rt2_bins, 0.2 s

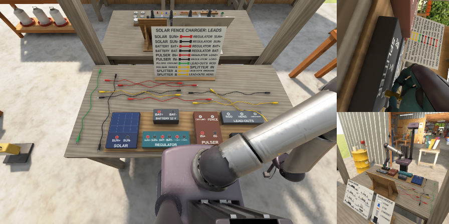R 249 -346 915, 63 -52 -58, 63 78 -3, 1, tips 15 35 106, 18 57 108, 7 45 63, -10 43 56, -22 42 51. Base. Head 0 62. Camera 5 153 1643, 47 0 -88, 0 -100 0

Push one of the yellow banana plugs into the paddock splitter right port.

0 129 127 130 128 128 128 236 129 125 129 128 132 128 128 128 128 128 128 128 128 128 128 128 128 128 128 128
